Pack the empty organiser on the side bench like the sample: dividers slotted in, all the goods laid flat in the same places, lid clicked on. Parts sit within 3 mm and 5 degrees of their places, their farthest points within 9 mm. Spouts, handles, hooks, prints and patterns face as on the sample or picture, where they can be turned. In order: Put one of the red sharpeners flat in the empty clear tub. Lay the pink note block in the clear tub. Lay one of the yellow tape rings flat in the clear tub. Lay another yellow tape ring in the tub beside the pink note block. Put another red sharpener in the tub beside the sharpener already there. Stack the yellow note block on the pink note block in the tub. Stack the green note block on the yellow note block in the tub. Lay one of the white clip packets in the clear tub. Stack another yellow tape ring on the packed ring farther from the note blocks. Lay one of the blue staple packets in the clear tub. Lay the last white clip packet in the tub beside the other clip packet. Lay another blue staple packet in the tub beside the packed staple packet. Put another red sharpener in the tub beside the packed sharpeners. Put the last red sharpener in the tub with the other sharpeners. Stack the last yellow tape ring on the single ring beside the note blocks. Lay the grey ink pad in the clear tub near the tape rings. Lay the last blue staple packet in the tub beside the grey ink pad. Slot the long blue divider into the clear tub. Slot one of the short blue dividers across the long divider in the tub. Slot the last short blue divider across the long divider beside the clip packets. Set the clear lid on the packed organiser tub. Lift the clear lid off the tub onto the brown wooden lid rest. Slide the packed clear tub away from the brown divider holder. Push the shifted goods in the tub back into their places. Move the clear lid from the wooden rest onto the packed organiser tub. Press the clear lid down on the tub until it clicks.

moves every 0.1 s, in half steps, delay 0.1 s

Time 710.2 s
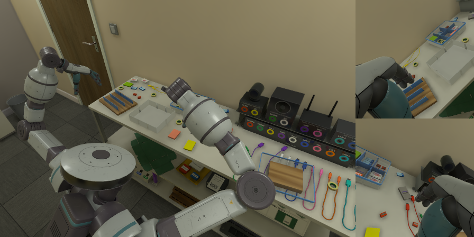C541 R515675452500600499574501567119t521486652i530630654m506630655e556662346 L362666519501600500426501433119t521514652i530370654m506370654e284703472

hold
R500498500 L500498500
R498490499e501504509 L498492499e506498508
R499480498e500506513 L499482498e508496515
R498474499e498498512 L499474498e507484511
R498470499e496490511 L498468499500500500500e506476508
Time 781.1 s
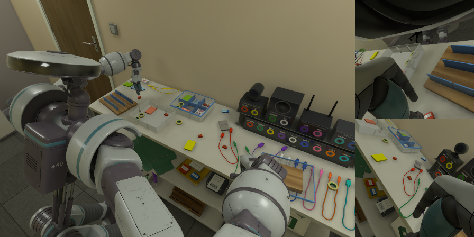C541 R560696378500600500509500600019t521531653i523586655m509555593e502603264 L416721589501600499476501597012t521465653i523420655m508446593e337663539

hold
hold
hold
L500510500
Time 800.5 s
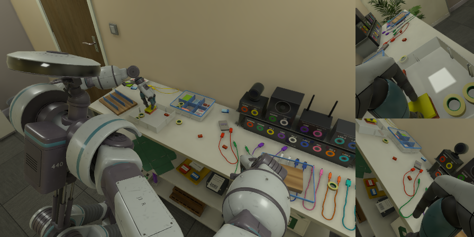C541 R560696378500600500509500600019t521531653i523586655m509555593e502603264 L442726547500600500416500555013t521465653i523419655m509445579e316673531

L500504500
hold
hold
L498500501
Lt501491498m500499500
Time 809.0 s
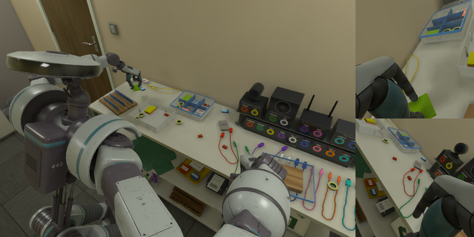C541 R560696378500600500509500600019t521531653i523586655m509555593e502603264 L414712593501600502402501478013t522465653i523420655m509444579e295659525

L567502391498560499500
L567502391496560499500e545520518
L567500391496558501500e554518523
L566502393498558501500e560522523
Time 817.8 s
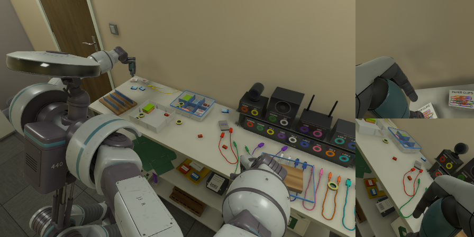C541 R560696378500600500509500600019t521531653i523586655m509555593e502603264 L396717653500600501489501401011t521464653i523420655m509446593e321662536

hold
L502500499
hold
hold
hold
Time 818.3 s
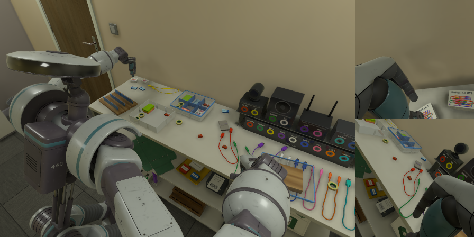C541 R560696378500600500509500600019t521531653i523586655m509555593e502603264 L397718653500600501489501401011t521464653i523420655m509446593e321662536

L499512502
L499526502
L500536500
L500538500
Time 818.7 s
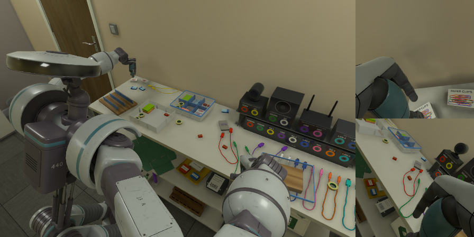C541 R560696378500600500509500600019t521531653i523586655m509555593e502603264 L397720653500600501489501401011t521464653i523420655m509446593e322663536

L500532500
L498524499
L498514499
L500508500
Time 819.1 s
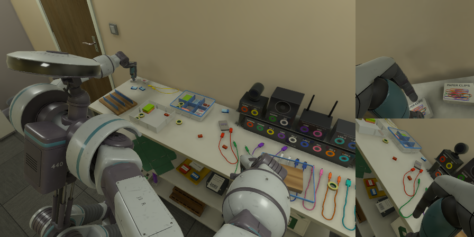C541 R560696378500600500509500600019t521531653i523586655m509555593e502603264 L397727653500600501489501401011t521464653i523420655m509446593e323666535

hold
L500502500
Lt500498500i500501500
Lt500494500i500504500
Li501508500
Lt500494500i500505500
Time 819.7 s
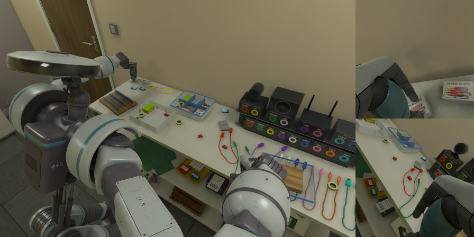C541 R560696378500600500509500600019t521531653i523586655m509555593e502603264 L397728653500600501489501401009t521463653i523420655m509446593e323666535

Lt500495500i501505500
Lt500499499i500502499
Lt501495498i501506498m500500498
Lt501492497i502509497m500501496
Lt501490497i502510497
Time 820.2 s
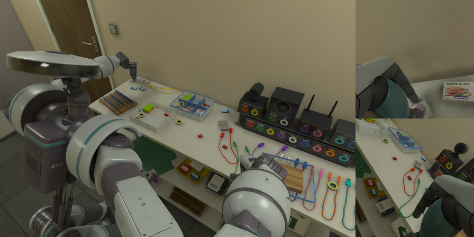C541 R560696378500600500509500600019t521531653i523586655m509555593e502603264 L397728653500600501489501401004t521459653i524424655m509445592e323666535

L500504500m500500496
Li501510497m500500496
Lm500500496
hold
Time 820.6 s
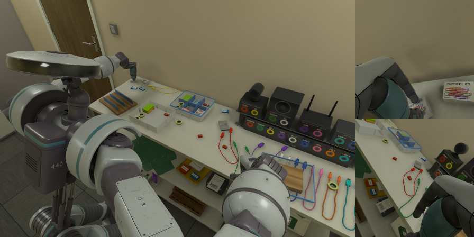C541 R560696378500600500509500600019t521531653i523586655m509555593e502603264 L396728653500600502489502401004t522459653i524424655m509446587e323666535

Lm500500496
L500500500
L500496500m500500496
L502482501
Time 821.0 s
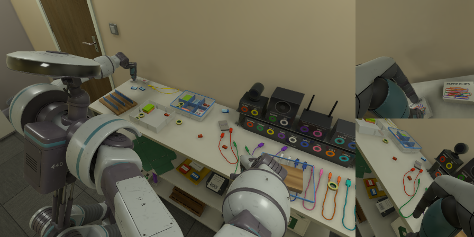C541 R560696378500600500509500600019t521531653i523586655m509555593e502603264 L396728653500600501489501401004t521459653i524424655m509446583e323666535

L502464501m500499497
L502442494500504500500e487474502
L504430487500510500500e479468502
L511434470500522500500
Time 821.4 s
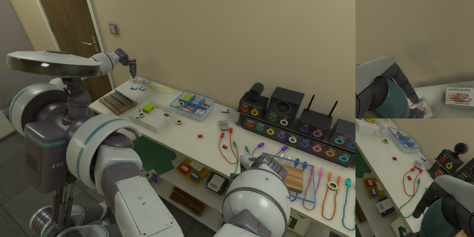C541 R560696378500600500509500600019t521531653i523586655m509555593e502603264 L397719652500600502487502401004t521459653i524424655m509445579e322663535

L522452450500538500500
L531472426500554500500
L539488407498568499500
L544496396498578499500
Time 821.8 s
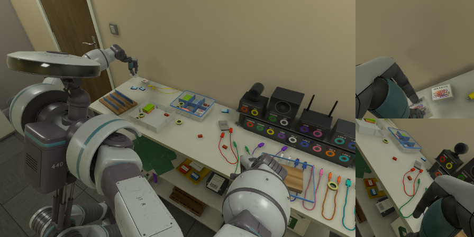C541 R560696378500600500509500600019t521531653i523586655m509555593e502603264 L403710640500600502456502410004t521459653i524424655m509445579e313659533

L548500393496582499500e471498487
L548502391496584499500e482500490
L550502392496584499500
L549502389496584499500
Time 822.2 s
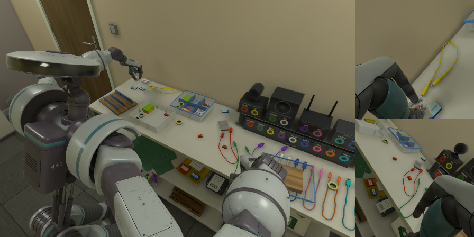C541 R560696378500600500509500600019t521531653i523586655m509555593e502603264 L413709617500600502413501451004t521459653i524424655m509445579e305659530

L549502389496584499500
L548500391496584499500
L550502392496584499500e543516515
L550500392496584501500e553514518
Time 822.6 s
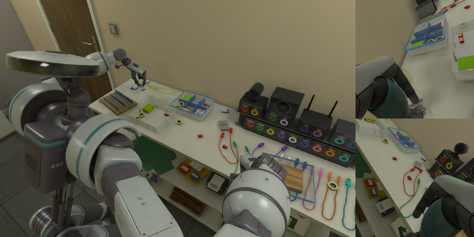C541 R560696378500600500509500600019t521531653i523586655m509555593e502603264 L423709594501600502400501510004t521459653i524424655m509445579e309663531

L551502390498584501500e561518519
L551502390498584501500e569518519
L548502391498584501500e578516520
L548500391497584503500e584514520
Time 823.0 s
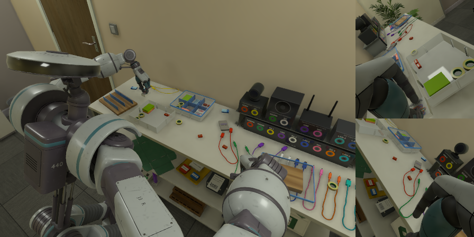C541 R560696378500600500509500600019t521531653i523586655m509555593e502603264 L434710571501600501425500566004t521459653i524424655m509445579e320666534

L550500392497582503500e589514517
L551502390498582501500e593512516
L551500390499584502500
L551502390499584502500e603502513
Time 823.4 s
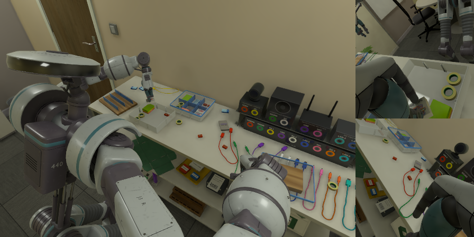C541 R560696378500600500509500600019t521531653i523586655m509555593e502603264 L444710547501600500476500597004t521459653i524424655m509445579e337668537

L553500391499584502500e602464517
L551502390499582504500e600428520
L547502395499576502500e601412519
L537514415499556502500e582426511
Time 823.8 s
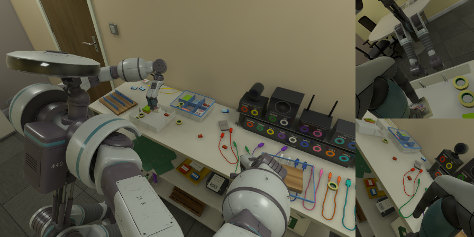C541 R560696378500600500509500600019t521531653i523586655m509555593e502602264 L455710524500600501536499593004t521459653i524424655m509445579e357662541

L526518441499532502500e558456503
L512516468498514501500e530486499
hold
L500500500
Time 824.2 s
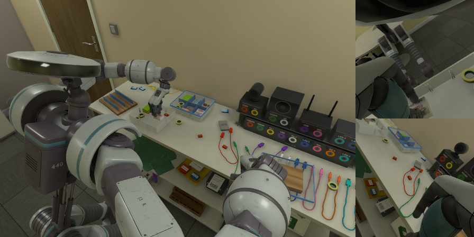C541 R560696378500600500509500600019t521531653i523586655m509555593e502603264 L459713513499600501556500583004t521459653i524424655m509445579e370651542

hold
hold
hold
L500514500
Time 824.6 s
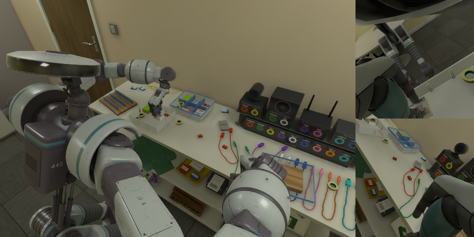C541 R560696378500600500509500600019t521531653i523586655m509555593e502603264 L459713513499600500555500583004t521459653i524424655m509445579e370651542

L499530502501498498500
L499542502
L499544502500498500500
L498544499500498500500
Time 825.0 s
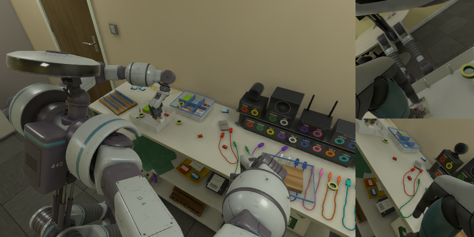C541 R560696378500600500509500600019t521531653i523586655m509555593e502603264 L459720514500600500554500584004t521459653i524424655m509445579e370654542

L501538498e501512498
L500524500
L500512500
L500506500
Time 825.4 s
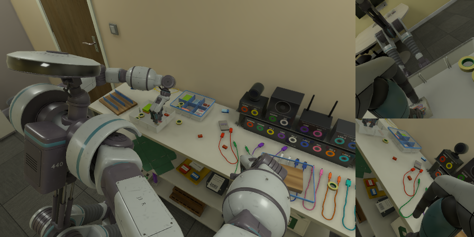C541 R560696378500600500509500600019t521531653i523586655m509555593e502603264 L459727513500600500554500584004t521459653i524424655m509445579e370658541

hold
hold
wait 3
L498500501
hold
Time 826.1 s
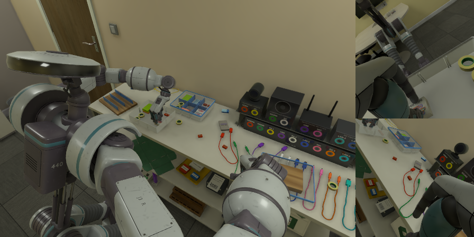C541 R560696378500600500509500600019t521531653i523586655m509555593e502603264 L459727513500600500554500584004t521459653i524424655m509445579e370658541

hold
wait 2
L500498500m500499499
Lt501494498i501507498m500500502
Lt500500499i500500499m500500505
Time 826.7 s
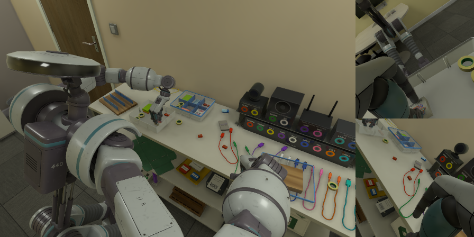C541 R560696378500600500509500600019t521531653i523586655m509555593e502603264 L459727513500600500554500584004t521459653i524424655m509445579e370658541

Lt500504500i499496500m500501512
Lt500505500i499495500
hold
Lm500500503
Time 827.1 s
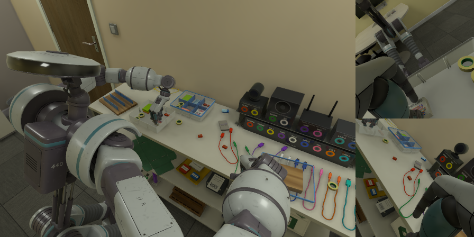C541 R560696378500600500509500600019t521531653i523586655m509555593e502603264 L459727513500600500554500584008t521462653i523421655m509446589e370658541

Lm500500502
Lm500500502
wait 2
L500488500
L502474499500498500500
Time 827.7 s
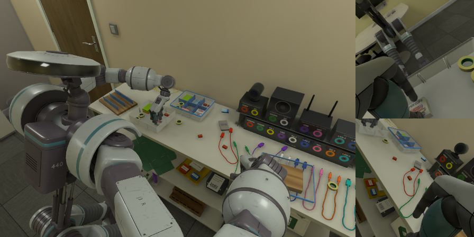C541 R560696378500600500509500600019t521531653i523586655m509555593e502603264 L459727513500600500554500584011t521464653i523419655m509446593e370658541

L515458498500494500500i500501500
L532450499500486500500t500499500
L557456499500476500500t500496500i500505500e536482499
L576472496500468500500e547486496
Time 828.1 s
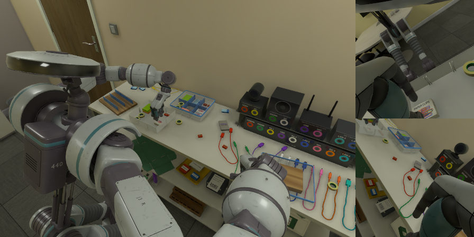C541 R560696378500600500509500600019t521531653i523586655m509555593e502603264 L462719513500600500549500587011t521464653i523420655m509446593e371655541

L590492494500466500500t500496500i500505500e557498490
L592510495500466500500t500501500i500501500e561510485
L583524494501474498500t501497499i501504499m500500499e555516484
L570530496501484498500t500500501i500501500m499500500e551518482
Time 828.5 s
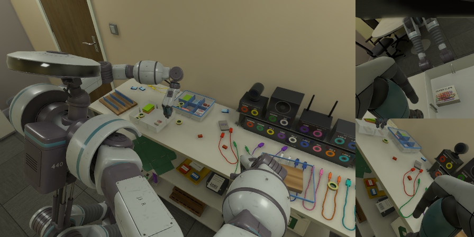C541 R560696378500600500509500600019t521531653i523586655m509555593e502603264 L480716512499600500527500596005t521460653i524425655m509446593e384655539

L547530498501492498500t500501500e538516486
L528522498t500498500i500503500m500500499e521510492
L511512499t500499500i500499500m501500500
Lt500497500i500502500
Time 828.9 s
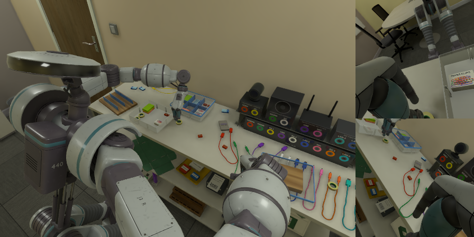C541 R560697378500600500509500600019t521531653i523586655m509555593e502603264 L491722512499600500519500598004t521460653i524426655m508446593e392658536

Lt500499500i500498500m500500501
hold
L500502500
L500510500
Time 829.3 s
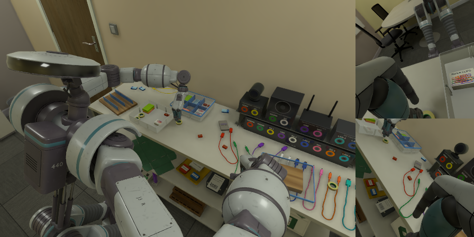C541 R560696378500600500509500600019t521531653i523586655m509555593e502603264 L491722512500600501519499598002t522458653i524426655m509446593e393658536

L500520500
L500528500
L500534500
L500534500
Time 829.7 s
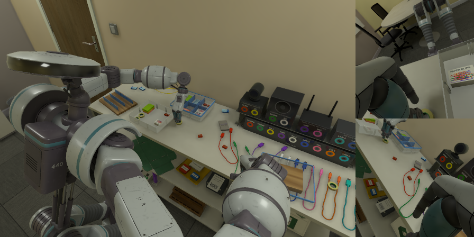C541 R560696378500600500509500600019t521531653i523586655m509555593e502603264 L491726512500600501519499598002t522458653i524426655m509446593e393660536

L500528500
L500516500
L500508500e500498500
L500504500e500494500
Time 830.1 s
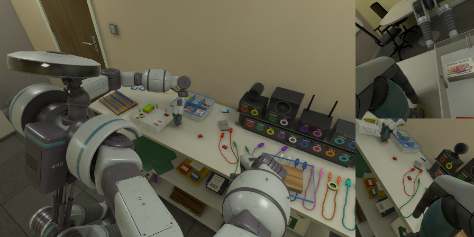C541 R560696378500600500509500600019t521531653i523586655m509555593e502603264 L491732512500600501519500598002t522458653i524426655m509446593e393663535

hold
hold
Li500501500
Lt500496500i500504500
hold
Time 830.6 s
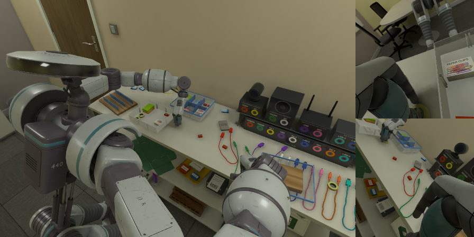C541 R560696378500600500509500600019t521531653i523586655m509555593e502603264 L491732512500600501519499598002t522458653i524426655m509446593e393662535

Li500504500
Lt500501500i500499500
Lt500498499i501503499m500500498
Lm500500496
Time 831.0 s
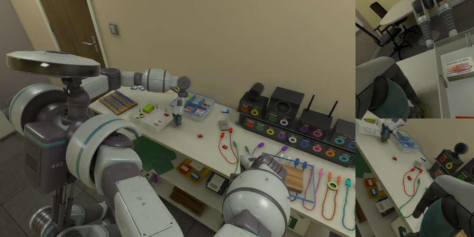C541 R560696378500600500509500600019t521531653i523586655m509555593e502603264 L491732512500600501519499598000t522456653i524428655m509446593e393662535

hold
Lm500500496
Lm500500496
hold
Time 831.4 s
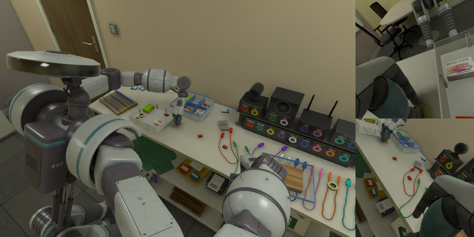C541 R560696378500600500509500600019t521531653i523586655m509555593e502603264 L491732512500600501519499598000t522455653i525429655m509445588e393662535

hold
L500496500
L500490500
L500474500
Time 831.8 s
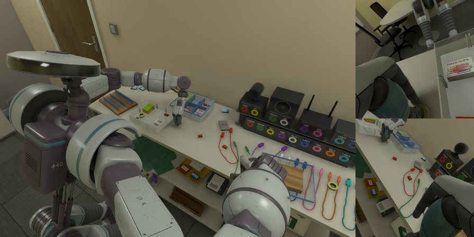C541 R560696378500600500509500600019t521531653i523586655m509555593e502603264 L491732512500600501519499598000t522455653i525429655m509445586e393662535

L498458499
L491442501500496500500
L480436504500490500500e468466517
L460444509500478500500
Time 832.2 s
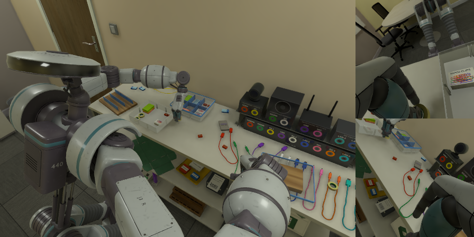C541 R560697378500600500509500600019t521531653i523586655m509555593e502603264 L490722512500600501517499598000t522455653i525429655m509445586e391659536

L436458512500466500500
L411478517498454499500e365494525
L392490519498444499500e337494519
L380496522498438499500e318494507
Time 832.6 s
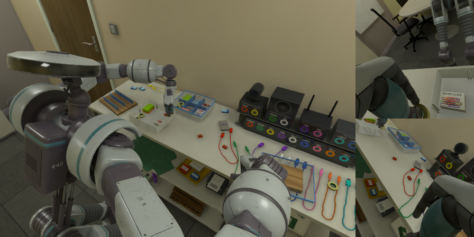C541 R560697378500600500509500600019t521531653i523586655m509555593e502603264 L475714515500600502489498599000t522455653i525429655m509445586e372654541

L378498521498436499500e312492492
L376500521496434499500e312488478
L376502521496434499500e315484462
L378502521498436499500e325482448
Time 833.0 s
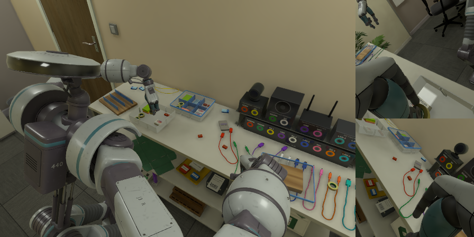C541 R560697378500600500509500600019t521531653i523586655m509555593e502603264 L449714519500600501444499583000t522455653i525429655m509445586e333652541

L387504520500442500500e344478442
L409514516498460499500e382480449
L438520510498478499500e424490462
L470514508500490500500
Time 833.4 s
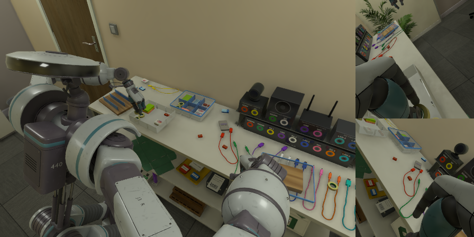C541 R560696378500600500509500600019t521531653i523586655m509555593e502603264 L427715523501600500418500558000t522455653i525429655m509445586e300648529

hold
hold
hold
L500512500
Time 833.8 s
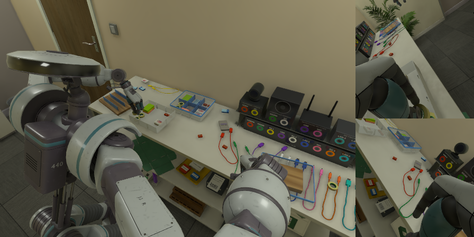C541 R560697378500600500509500600019t521531653i523586655m509555593e502603264 L425717524500600500417500556000t522455653i525429655m509445586e295647527

L500526500
L500536500
L500540500
L500536500
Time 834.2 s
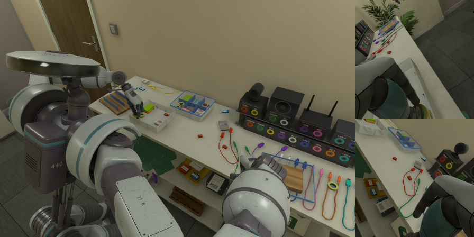C541 R560696378500600500509500600019t521531653i523586655m509555593e502603264 L425723524500600500417500556000t522455653i525429655m509445586e296649527

L501528498
L500518500t501497500
L500510500
L500504500
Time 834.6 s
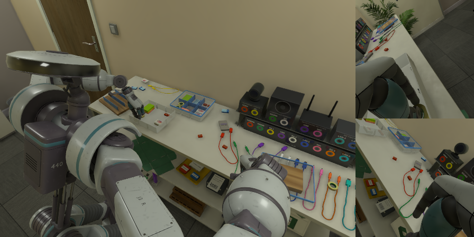C541 R560696378500600500509500600019t521531653i523586655m509555593e502603264 L425728524500600500417500556000t522455653i525429655m509445586e297651527

hold
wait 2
L498500499t501498499
Lt500499500i500501500
Lt500501500i500499500
